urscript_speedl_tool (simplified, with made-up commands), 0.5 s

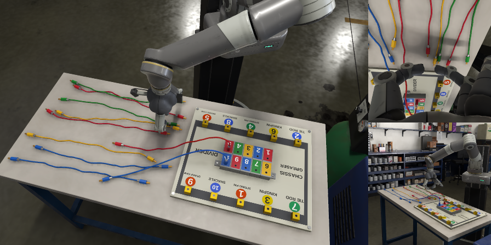R -70 814 574, 0 100 6, 19 -5 98, 22, tips 0 -24 158, 30 125 157, 0 21 160, -30 125 157. Base. Camera 919, 0 83 56, 100 0 0

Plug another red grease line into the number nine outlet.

speedl(in_tool([0.031, -0.002, 0.106, -0.01, -0.02, 0.03]), a=5)
rq_move(218)
set_thumb([0.000, 0.000, 0.000])
set_index([0.000, 0.000, 0.000])
set_middle([0.000, 0.000, 0.000])
set_ring([0.000, 0.000, 0.000])
set_base([0.000, 0.000, 0.000])
